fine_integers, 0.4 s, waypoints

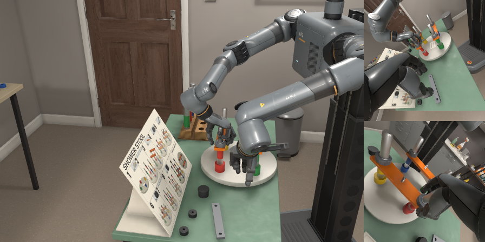R 485 73 164, -1 1 -100, -100 9 1, 44, tips 17 17 123, 26 77 124, 6 77 124, -13 41 66. L 486 400 232, 0 0 -100, 0 100 0, 49, tips 17 -14 123, 27 -79 125, 6 -79 125, -13 -40 67. Base. Camera 801 1314 916, -12 -88 -46, -99 15 -3
48450,7269,16382,-21151,23163,223,4400,1671,1682,12305,2633,7743,12426,560,7721,12443,-1316,4073,6609,48619,39959,23153,27,31371,64,4884,1709,-1401,12342,2651,-7934,12456,560,-7934,12457,-1311,-4038,6690,0,0,0

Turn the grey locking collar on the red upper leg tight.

48439,7384,16490,-25016,19040,173,4397,1661,1688,12308,2623,7730,12425,560,7737,12439,-1335,4071,6620,48596,39952,23159,27,31372,49,4910,1699,-1413,12337,2678,-7963,12455,560,-7941,12453,-1315,-4038,6701,2,0,-6
